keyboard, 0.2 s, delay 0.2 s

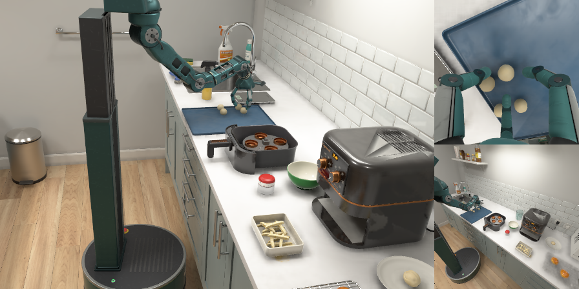R 179 824 2168, 0 100 0, -58 0 -81, 63, tips 0 -40 152, 35 20 152, -34 20 152. Base. Camera 878, 2 44 90, 100 -5 0

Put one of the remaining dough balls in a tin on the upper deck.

> d1 f2 x18 thumb 0 6 0 index -5 -3 0 middle 5 -2 0
